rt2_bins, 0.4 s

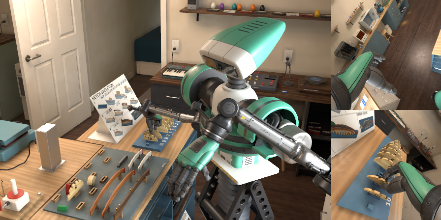R 32 -711 69, -1 2 -100, -71 -70 0, 5, tips 15 35 125, 24 55 125, 7 56 126, -10 43 56, -22 42 51. L 370 335 486, -1 0 -100, -99 -16 1, 96, tips 15 12 123, 21 -106 124, 4 -106 125, -12 -107 122, -28 -104 102. Base. Camera 772 1052 1074, -38 -82 -42, -91 42 -1

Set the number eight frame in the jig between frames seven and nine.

0 128 128 135 128 128 128 183 128 120 128 128 137 128 128 137 128 128 126 131 128 128 130 128 128 128 128 128 128 0 128 128 128 128 128 128 128 128 128 128 128 128 128 128 128 128 128 128
